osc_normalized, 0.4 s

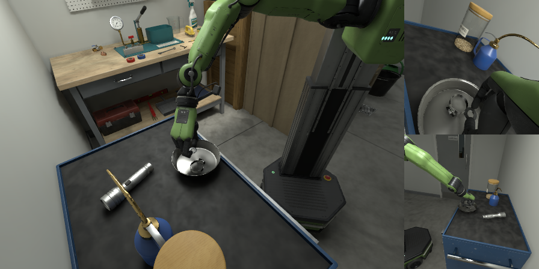R 490 -603 50, 3 7 -100, 99 -12 2, 9, tips 18 29 107, 18 63 108, 6 45 63, -10 43 56. Camera 895 -473 491, -73 -17 -66, -18 98 -6

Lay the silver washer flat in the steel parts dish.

[-0.001, -0.002, -0.052, -0.003, 0.002, -0.074, 1.00, 0.000, 0.000, 0.000, 0.000, 0.000, 0.000, 0.000, 0.000, 0.000, 0.000, 0.000, 0.000]
